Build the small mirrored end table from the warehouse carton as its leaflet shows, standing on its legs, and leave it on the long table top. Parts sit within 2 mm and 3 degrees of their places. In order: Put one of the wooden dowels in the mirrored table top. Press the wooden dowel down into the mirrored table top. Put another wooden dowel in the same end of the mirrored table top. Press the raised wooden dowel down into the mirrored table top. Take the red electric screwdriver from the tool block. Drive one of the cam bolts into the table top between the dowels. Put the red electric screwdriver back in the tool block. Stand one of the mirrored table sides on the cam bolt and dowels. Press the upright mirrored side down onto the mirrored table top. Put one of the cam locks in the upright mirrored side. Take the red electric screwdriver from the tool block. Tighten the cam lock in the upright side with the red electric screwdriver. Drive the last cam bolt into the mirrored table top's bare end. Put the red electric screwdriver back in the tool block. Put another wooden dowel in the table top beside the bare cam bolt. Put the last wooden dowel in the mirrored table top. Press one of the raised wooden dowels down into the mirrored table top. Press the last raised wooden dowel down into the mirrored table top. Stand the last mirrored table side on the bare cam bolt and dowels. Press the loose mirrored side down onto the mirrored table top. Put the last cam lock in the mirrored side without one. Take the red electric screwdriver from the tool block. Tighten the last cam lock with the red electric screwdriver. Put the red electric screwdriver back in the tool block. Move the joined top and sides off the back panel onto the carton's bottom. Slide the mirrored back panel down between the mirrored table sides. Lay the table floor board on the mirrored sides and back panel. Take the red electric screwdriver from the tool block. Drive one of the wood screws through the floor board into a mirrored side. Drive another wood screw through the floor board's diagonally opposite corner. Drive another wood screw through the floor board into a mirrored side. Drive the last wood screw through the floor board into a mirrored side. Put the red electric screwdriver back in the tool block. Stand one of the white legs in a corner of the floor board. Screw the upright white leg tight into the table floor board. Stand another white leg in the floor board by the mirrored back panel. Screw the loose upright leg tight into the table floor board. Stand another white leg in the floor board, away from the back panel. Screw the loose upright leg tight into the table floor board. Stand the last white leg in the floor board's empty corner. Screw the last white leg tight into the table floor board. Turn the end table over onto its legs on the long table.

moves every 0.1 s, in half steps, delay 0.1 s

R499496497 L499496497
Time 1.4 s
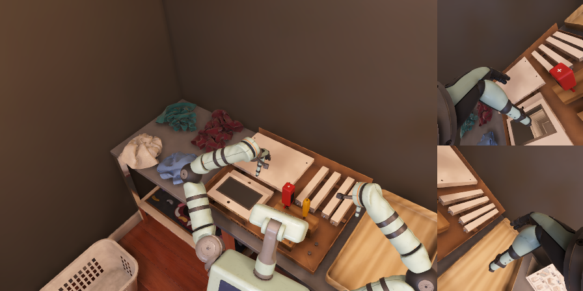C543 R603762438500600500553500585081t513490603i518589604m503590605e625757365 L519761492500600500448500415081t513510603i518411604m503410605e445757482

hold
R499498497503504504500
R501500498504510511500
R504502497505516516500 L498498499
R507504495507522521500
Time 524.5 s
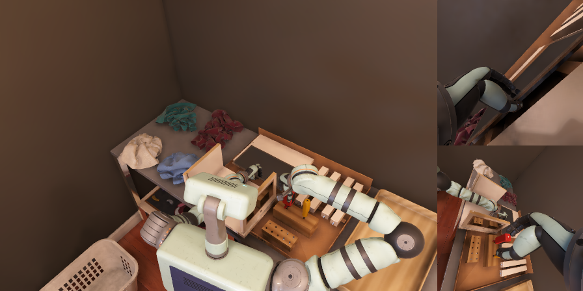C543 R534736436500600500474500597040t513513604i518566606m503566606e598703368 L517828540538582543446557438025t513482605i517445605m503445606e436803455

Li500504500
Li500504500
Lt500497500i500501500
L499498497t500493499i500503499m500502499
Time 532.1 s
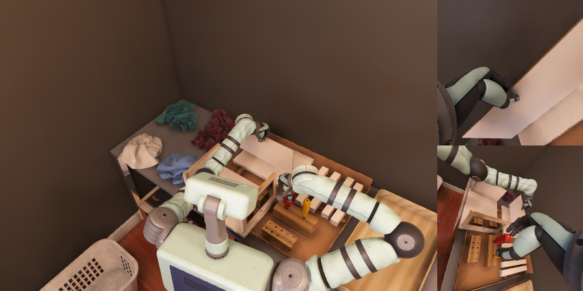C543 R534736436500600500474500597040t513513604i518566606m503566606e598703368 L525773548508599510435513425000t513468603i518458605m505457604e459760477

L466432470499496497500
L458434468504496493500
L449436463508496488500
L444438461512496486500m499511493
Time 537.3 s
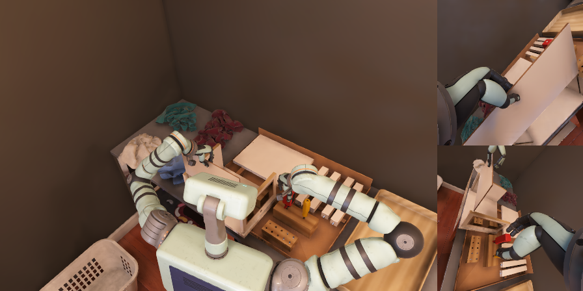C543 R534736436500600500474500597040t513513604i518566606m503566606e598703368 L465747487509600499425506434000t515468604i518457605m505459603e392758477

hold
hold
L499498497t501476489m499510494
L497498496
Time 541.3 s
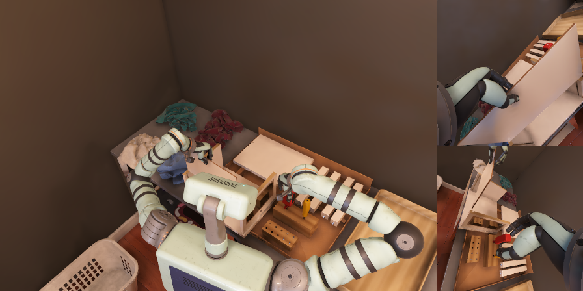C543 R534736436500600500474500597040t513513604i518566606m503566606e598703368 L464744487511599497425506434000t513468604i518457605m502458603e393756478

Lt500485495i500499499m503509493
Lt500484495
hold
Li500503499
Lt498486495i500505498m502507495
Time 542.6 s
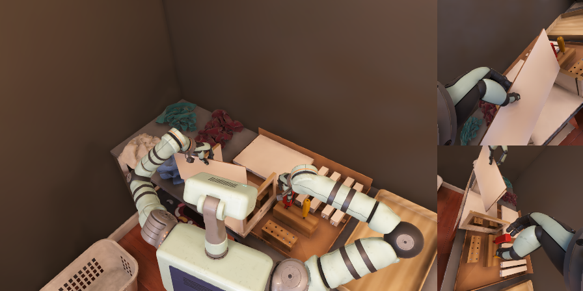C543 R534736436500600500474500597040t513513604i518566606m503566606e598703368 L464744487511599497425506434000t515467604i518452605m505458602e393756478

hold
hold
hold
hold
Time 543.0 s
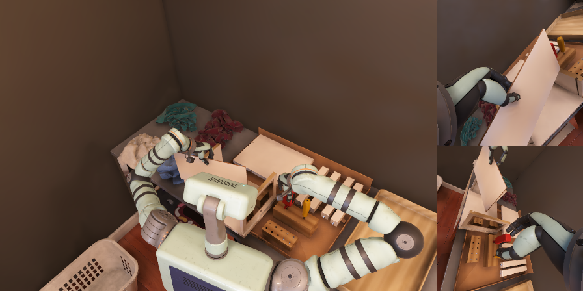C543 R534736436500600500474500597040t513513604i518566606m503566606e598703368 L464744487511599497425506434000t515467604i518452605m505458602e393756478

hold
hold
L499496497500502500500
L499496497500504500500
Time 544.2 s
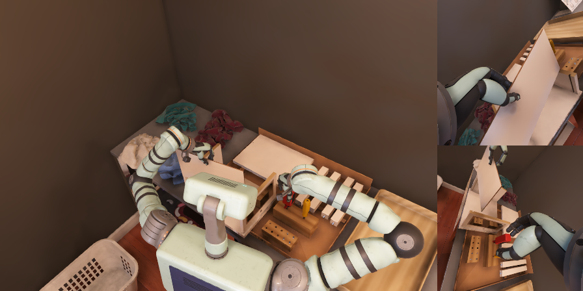C543 R534736436500600500474500597040t513513604i518566606m503566606e598703368 L464744487510599496417506445000t515467604i518452605m505458602e394759478

L498498495500514500500e513514502
L500498496500512500500
L499498497501510503500
L499500497499510502500
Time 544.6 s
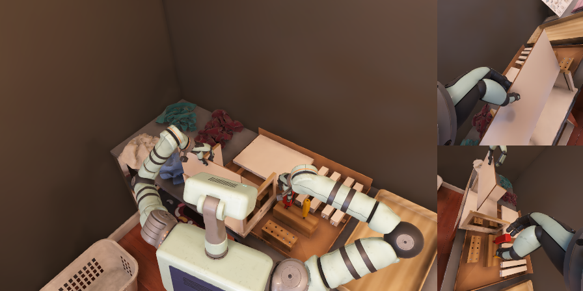C543 R534736436500600500474500597040t513513604i518566606m503566606e598703368 L464745486509599496412506454000t515467604i518452605m505458602e396761478

L499500497500508500500
L499500497500506500500
L499500497e495500497
L499500497e488496496
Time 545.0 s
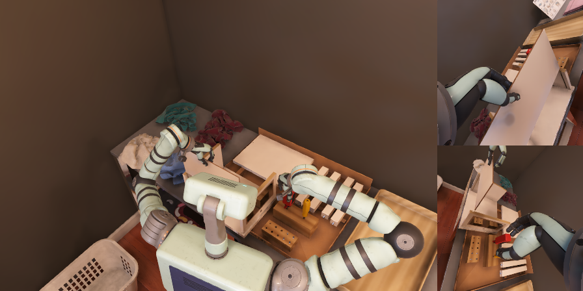C543 R534736436500600500474500597040t513513604i518566606m503566606e598703368 L464745486508600495409506460000t515467604i518452605m505458602e397762478

Le494498499
hold
hold
hold
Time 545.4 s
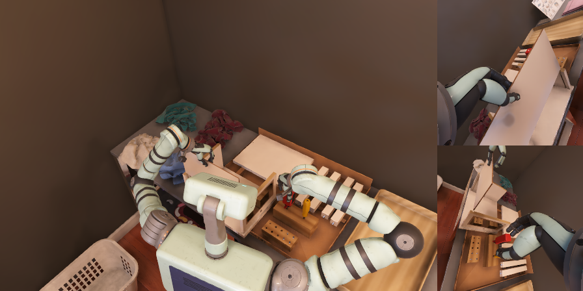C543 R534736436500600500474500597040t513513604i518566606m503566606e598703368 L464746486508600495409505460000t515467604i518452605m505458602e395762477

hold
hold
hold
hold
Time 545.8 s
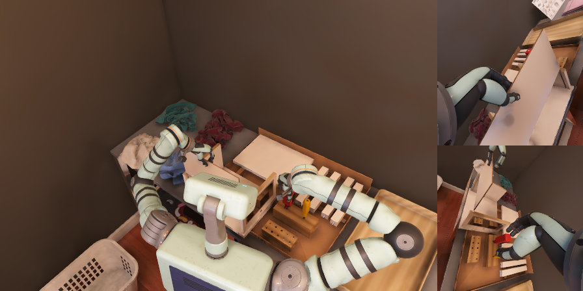C543 R534736436500600500474500597040t513513604i518566606m503566606e598703368 L464746486508600495409505460000t515467604i518452605m505458602e395762477

hold
hold
hold
hold
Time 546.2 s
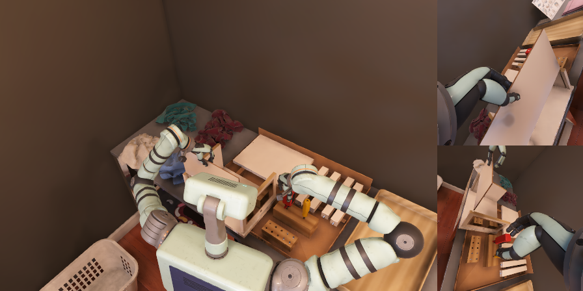C543 R534736436500600500474500597040t513513604i518566606m503566606e598703368 L464746486508600495409505460000t515467604i518452605m505458602e395762477

hold
hold
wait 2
L499498497
hold
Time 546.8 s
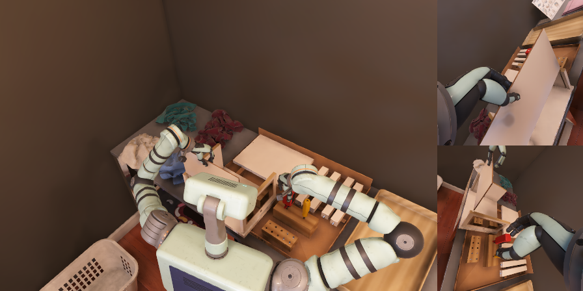C543 R534736436500600500474500597040t513513604i518566606m503566606e598703368 L464746486508600495409505460000t515467604i518452605m505458602e395762477

L501498498
L501500498
hold
L499498497
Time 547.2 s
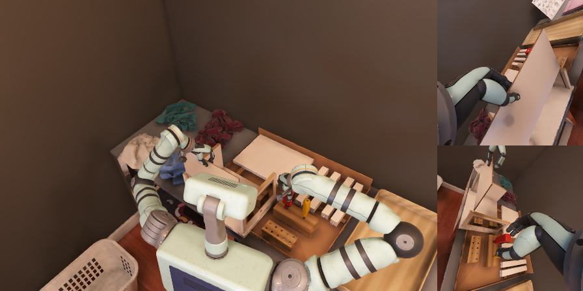C543 R534736436500600500474500597040t513513604i518566606m503566606e598703368 L464747486508600495409505460000t515467604i518452605m505458602e395762477

L499498497
hold
hold
hold
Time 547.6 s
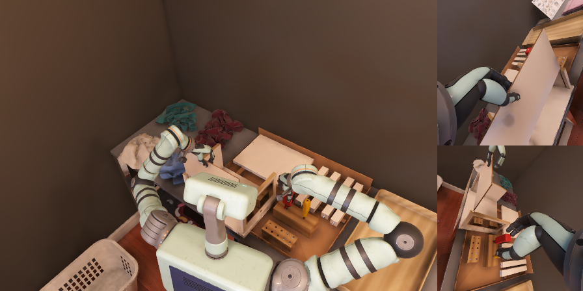C543 R534736436500600500474500597040t513513604i518566606m503566606e598703368 L464747486508600495409505460000t515467604i518452605m505458602e395763477

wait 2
L499498497
hold
L499498497
L502500496
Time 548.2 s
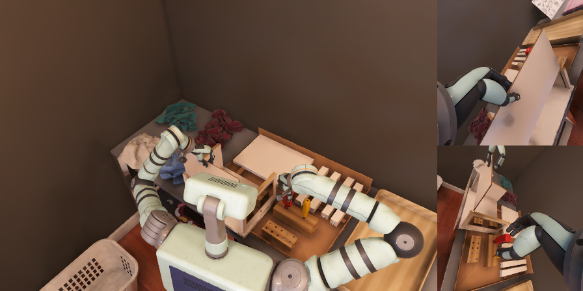C543 R534736436500600500474500597040t513513604i518566606m503566606e598703368 L464747486508600495409505460000t515467604i518452605m505458602e395763477

hold
L499498497
L498500499
hold
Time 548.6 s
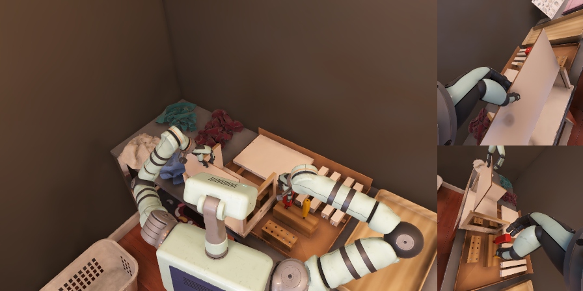C543 R534736436500600500474500597040t513513604i518566606m503566606e598703368 L464748486508600495409505460000t515467604i518452605m505458602e395764477

L499498497
L499498497
L498498499
L498498499
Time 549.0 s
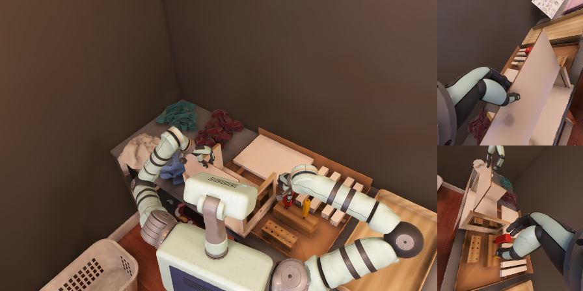C543 R534736436500600500474500597040t513513604i518566606m503566606e598703368 L464749487508600495409505460000t515467604i518452605m505458602e395764477

hold
hold
hold
hold
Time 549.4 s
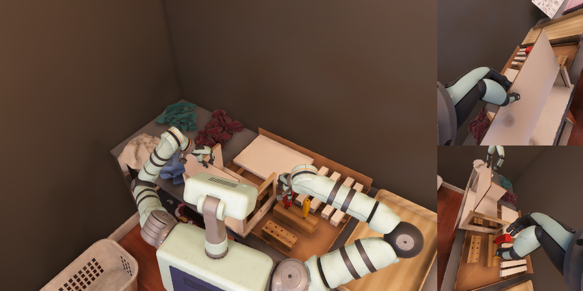C543 R534736436500600500474500597040t513513604i518566606m503566606e598703368 L464749487508600495409505460000t515467604i518452605m505458602e395765476

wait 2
L500498496
L500500496
L499500497
L499500497
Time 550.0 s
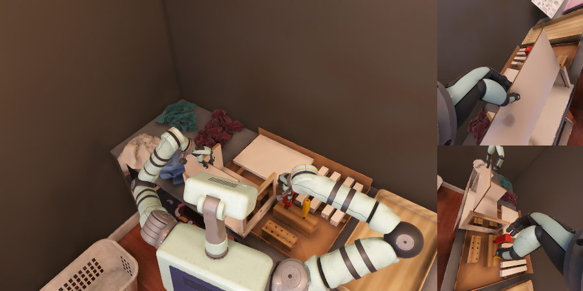C543 R534736436500600500474500597040t513513604i518566606m503566606e598703368 L464749487508600495409505460000t515467604i518452605m505458602e395765476

L501502498
L501502498
L499500497
hold
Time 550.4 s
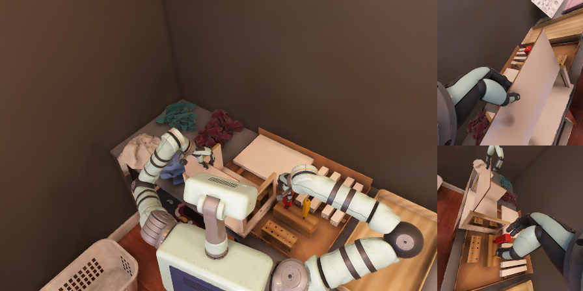C543 R534736436500600500474500597040t513513604i518566606m503566606e598703368 L464751487508600495409505460000t515467604i518452605m505458602e395766476

hold
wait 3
L500500496502500501500
L500506496
L502512496502500501500
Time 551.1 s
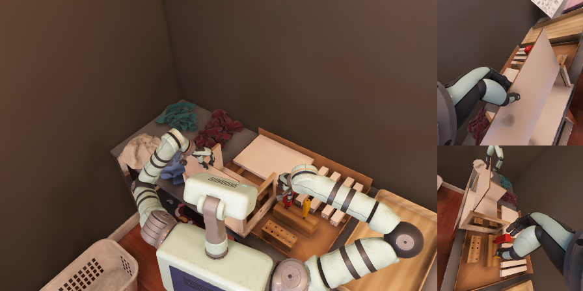C543 R534736436500600500474500597040t513513604i518566606m503566606e598703368 L464751487508600495409505460000t515467604i518452605m505458602e395767476

L503518495502500501500
L503524495502500501500e509532491
L502530496502500501500e512538488
L500538496e509544482
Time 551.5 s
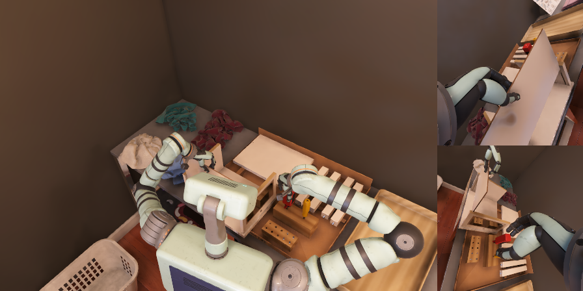C543 R534736436500600500474500597040t513513604i518566606m503566606e598703368 L464757486507600497409505460000t515467604i518452605m505458602e396773473

L499542497e509548478
L499544497e511550474
L499546497e512552472
L501546498e514550471
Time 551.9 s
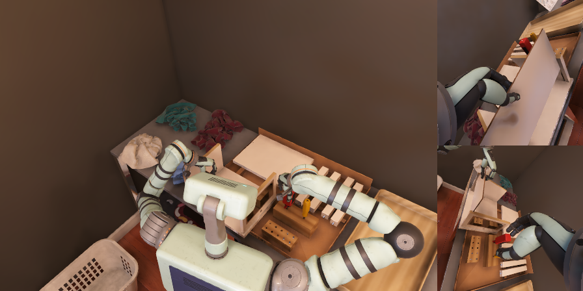C543 R534736436500600500474500597040t513513604i518566606m503566606e598703368 L464766486507600497409505460000t515467604i518452605m505458602e397782469

L501546498e515550470
L499544497e517548466
L499544497e520548463
L501544498e522546460
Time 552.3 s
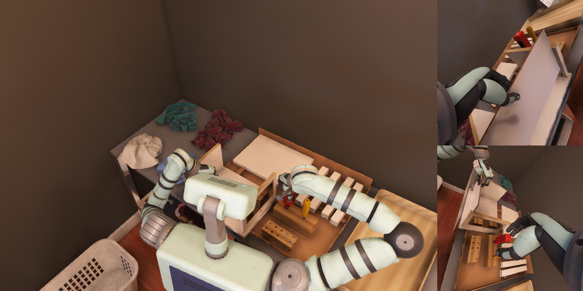C543 R534736436500600500474500597040t513513604i518566606m503566606e598703368 L464777486507600497409505460000t515467604i518452605m505458602e400793462

L501544498e521542461
L499534497e520534468
L498524499
L500516500
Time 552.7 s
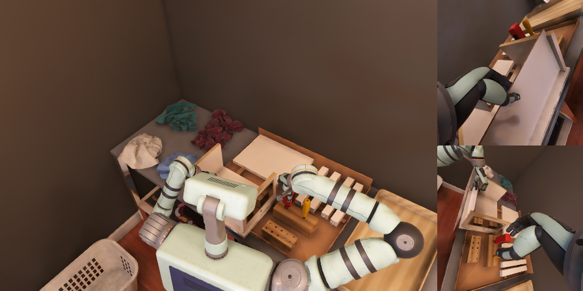C543 R534736436500600500474500597040t513513604i518566606m503566606e598703368 L464787486507600497409505460000t515467605i518452605m505458602e405802453

L501512498
L501506498
L499502497
L499500497
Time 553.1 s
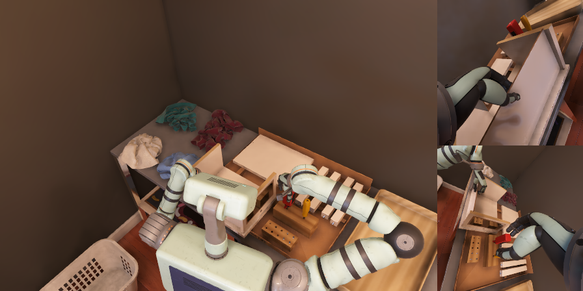C543 R534736436500600500474500597040t513513604i518566606m503566606e598703368 L464791486507600497409505460000t515467605i518452605m505459601e407805450

hold
hold
hold
hold
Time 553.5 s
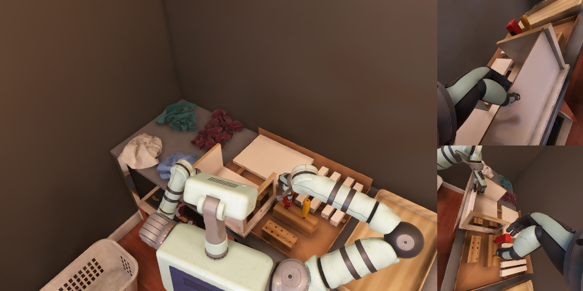C543 R534736436500600500474500597040t513513604i518566606m503566606e598703368 L464791486507600497409505460000t515467605i518452605m505459601e407805450

Lt497486495
L500500500t498493498i500502499m500504498
Lt500501500i500499500m500499500
hold
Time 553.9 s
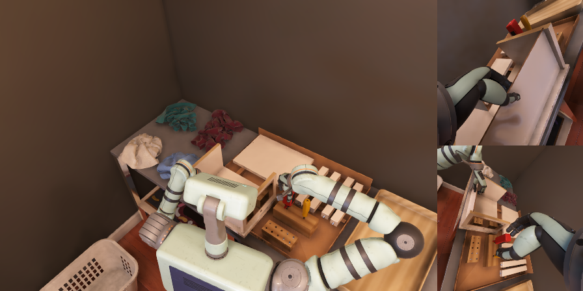C543 R534736436500600500474500597040t513513604i518566606m503566606e598703368 L464791486507600497409505460000t515467605i518452605m505459601e407806450

Lt499501500i500498500m500498500
Lt499502500i500498500m500497500
L499496497t499503499i500496500m500496500
Lt498511499i500491500m500489502
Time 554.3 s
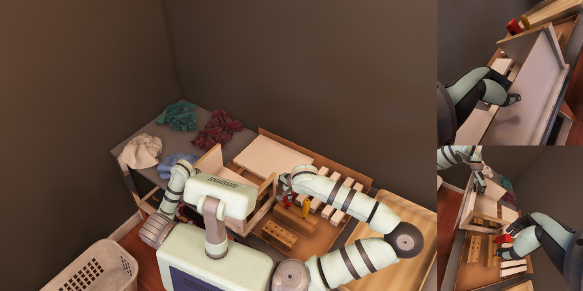C543 R534736436500600500474500597040t513513604i518566606m503566606e598703368 L464791486507600497409505460004t516470605i518450605m505457601e407806449

Li500493500m499489503
Lt498507500m499491503
Lm499495502
Lt499500500m499497501
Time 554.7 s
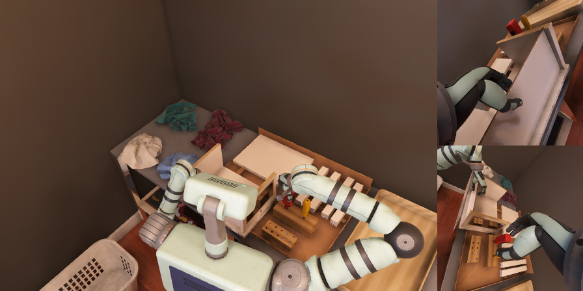C543 R534736436500600500474500597040t513513604i518566606m503566606e598703368 L464791486507600497409505460023t514479604i518443605m505445604e407806450

L498494499
L498484499
L499468497
L499460497e487470536
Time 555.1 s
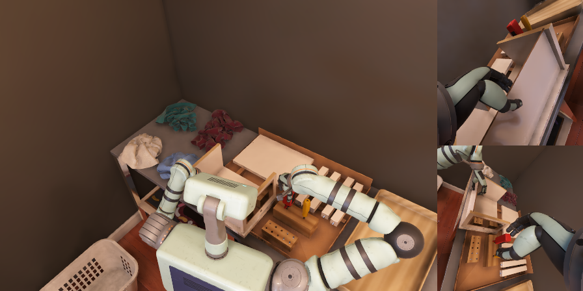C543 R534736436500600500474500597040t513513604i518566606m503566606e598703368 L464790486507600497409505460024t513479604i518442605m504443605e406804451

L499460497e490470533
L501472498
L498486499
hold
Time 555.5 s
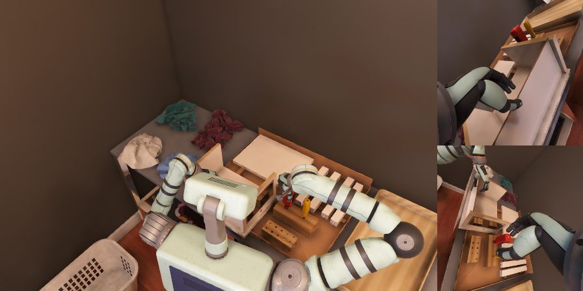C543 R534736436500600500474500597040t513513604i518566606m503566606e598703368 L464783486507600497409505460024t513479604i518442605m504443605e403798457

L499498497
hold
hold
R501498498500502500500 L500496500
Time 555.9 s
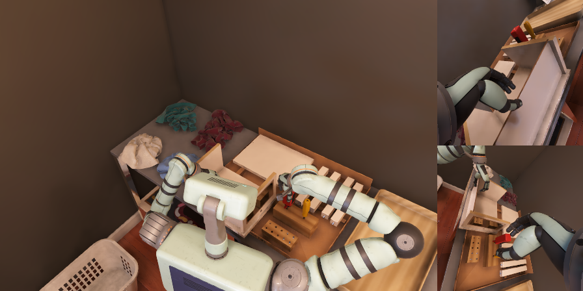C543 R534736436500600500474500597040t513513604i518566606m503566606e598703368 L464783486507600497409505460024t513479604i518442605m504443605e403798457

R507498504500508504500 L500488500
R514500512499514511500 L502478501
R526504524496526518500 L505464507498498499500
R537506534495536524500 L510450516495496497500e503458539
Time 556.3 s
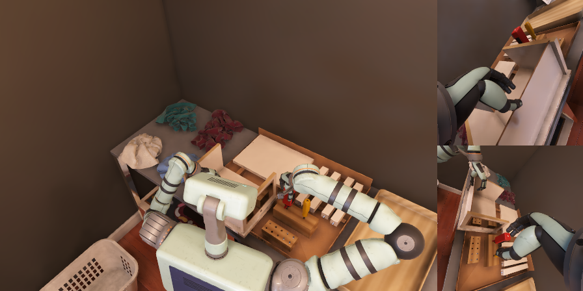C543 R535736437496600500480500598040t513513604i518566606m503566606e599704367 L464781487507600497409505460024t513479604i518442605m504443605e402796459

R541506538495542529500 L515444532488490492500e514458543
R545508540495546533500 L518444549482482487500e520460541
R548508539493546532500 L520444563473476482500e528462538
R545506540494546530500 L523444574467470477500e537466534
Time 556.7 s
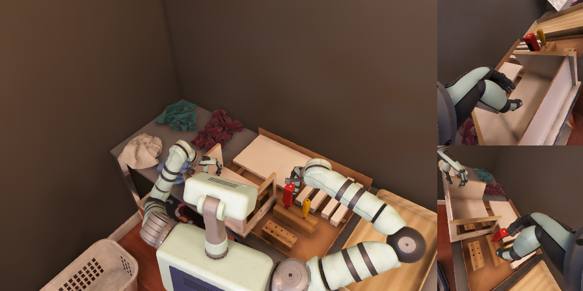C543 R544738446474596499511504599040t513513604i518566606m503566606e600707366 L468769494513599489412506452024t513479604i518442605m504443605e403786469

R545508540494548530500 L524446579465466476500e542468532
R543510539496548531500 L523446580465466476500e545468531
R544508537496546531500 L523446580466466474500e547466528
R544508537494546530500 L524448579466466474500e546464525
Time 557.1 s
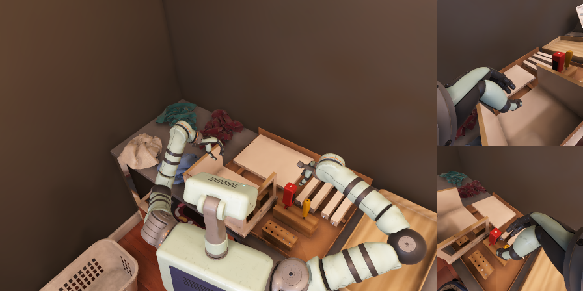C543 R553740456452587507543516589040t513513604i518566606m503566606e601709367 L474757511534588468427503432024t513479604i518442605m504442605e411778477

R540508536495544529500 L523452574467468477500e545464522
R538508532496540527500 L521456566470470479500e542466519
R529504523496530521500 L514466547478476485500
R515502514498520513500 L511478528487484489500
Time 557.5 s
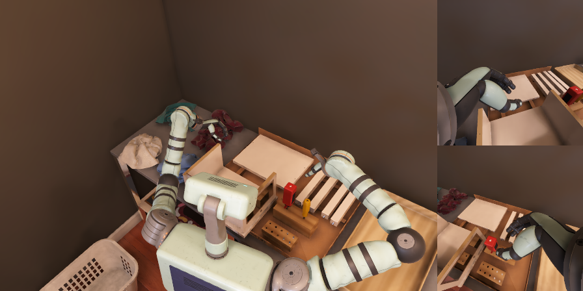C543 R562742465438575522563532570040t513513604i518566606m503566606e602711369 L479746528557571457445494417024t513479604i518442605m504442605e420769482

R506500505499510506500 L504488511
L499494502499496497500
hold
hold
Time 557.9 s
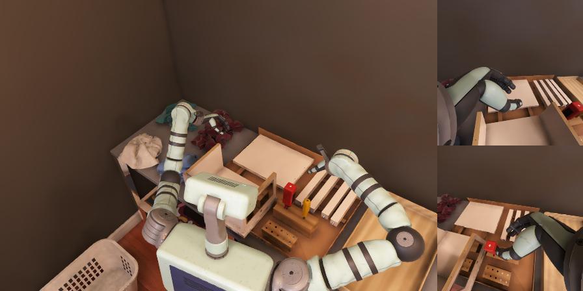C543 R565743467435571527567538564040t513513604i518566606m503566606e602711369 L481744532563565457451491414024t513479604i518442605m504442605e422767483

hold
Lt503498501i500496501m500499500
Lt523487498i501480500m500489503
Lt539471488i502460493m500467503
Lt539456473i503449481m500442490
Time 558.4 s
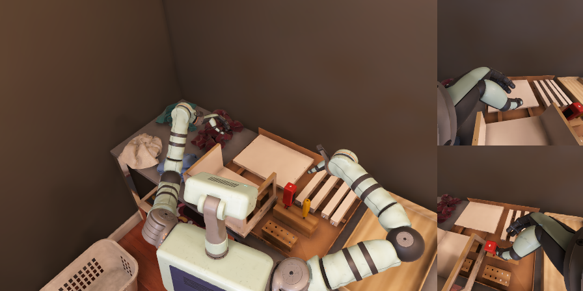C543 R565743467435571527567537564040t513513604i518566606m503566606e602711369 L481744532563565458451492413026t519477605i519436606m504440606e422767483

Lt519450463i503460479m500444480
Lt497458467i502476483m500463479
Lt489474480m500484487
Lt495491492i499499500m500496496
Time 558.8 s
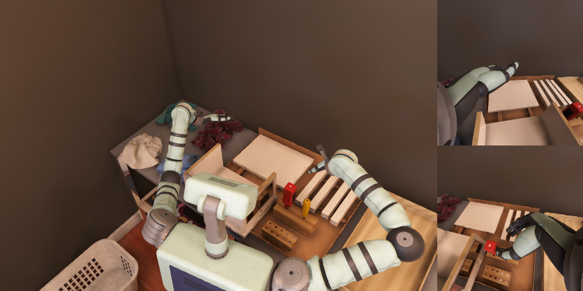C543 R565743467435571527567537564040t513513604i518566606m503566606e602711369 L481744532563565458451492413028t555420567i522383585m503375590e422767483

Lt497505504i494519515m500518512
Lt494518511i491546524m500559516
Lt484530511i494567518m501583489
Lt474537502i498557507m502568465
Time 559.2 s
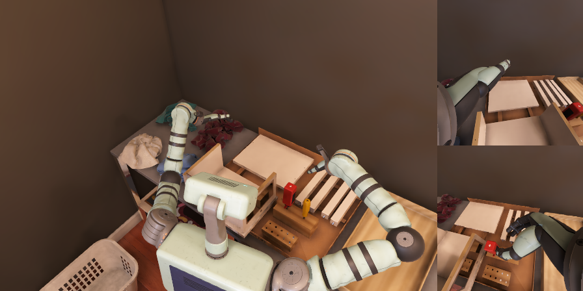C543 R565743467435571527567537564040t513513604i518566606m503566606e602711369 L481744532563565458451492413011t548421569i516400599m503395602e422767483

Lt476532495i500533499m502534462
Lm501508480
Lt491510496m500502494
Lt497503499i500502499m500500495
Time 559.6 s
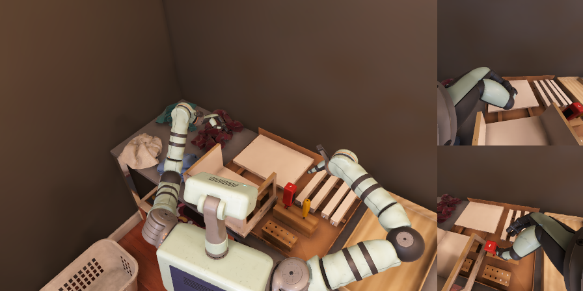C543 R565743467435571527567537564040t513513604i518566606m503566606e602711369 L481744532563565458451492413000t521460569i514454606m505463566e422767483

Rt504502500i500503500 Lt498502499i501505499
Rt525514499i501518498m500510501
Rt542533488i503534491m500530500 Li501504499
Rt541550474i504546480m500548491 Li500502500
